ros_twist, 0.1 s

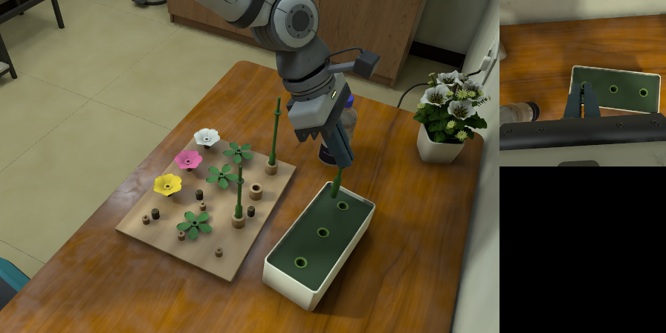R 657 510 163, 51 11 -85, 20 -98 0, 4. Camera 803 25 631, -38 58 -72, 81 58 4

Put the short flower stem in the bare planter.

twist: {linear: {x: 0.042, y: 0.005, z: -0.030}, angular: {x: 0.00, y: 0.00, z: 0.00}}
gripper: {position: 0.000}
